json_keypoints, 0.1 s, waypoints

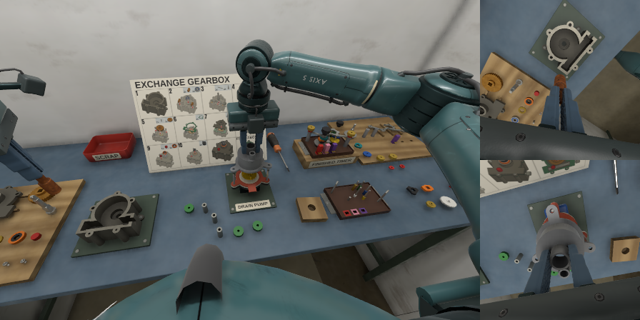R 474 -95 1032, -1 1 -100, 0 -100 -1, 25. L 391 328 1101, 1 0 -100, -91 -42 -1, 5. Base. Head -9 45. Camera 110 -12 1354, 70 -11 -70, -15 -99 0
{"right": {"points": [474.8, -95.2, 1151.7, 473.8, -72.1, 1031.8, 473.8, -117.1, 1031.6]}, "left": {"points": [390.5, 328.1, 1221.3, 380.2, 322.8, 1101.3, 402.5, 333.2, 1101.4]}, "base": [0.0, 0.0, 0.000], "head": [-0.149, 0.780]}

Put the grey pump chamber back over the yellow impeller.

{"right": {"points": [474.7, -94.5, 1147.7, 473.7, -84.6, 1027.7, 473.9, -104.6, 1027.7]}, "left": {"points": [390.4, 330.0, 1221.5, 382.4, 323.8, 1101.6, 400.6, 332.2, 1101.6]}, "base": [-0.4, -0.4, 0.000], "head": [-0.152, 0.780]}
